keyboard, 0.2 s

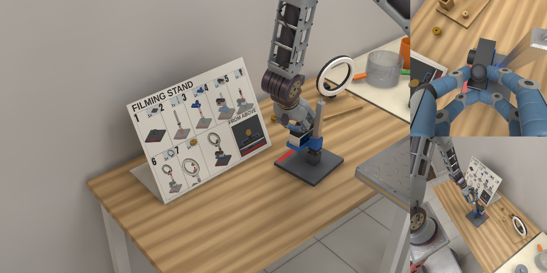R 244 862 1198, 29 83 48, 87 -2 -49, 15, tips 19 -15 146, 18 16 146, -18 5 142, -18 -5 142. Camera 1030, -1 60 80, 100 2 0

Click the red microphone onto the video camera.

> f1 x15
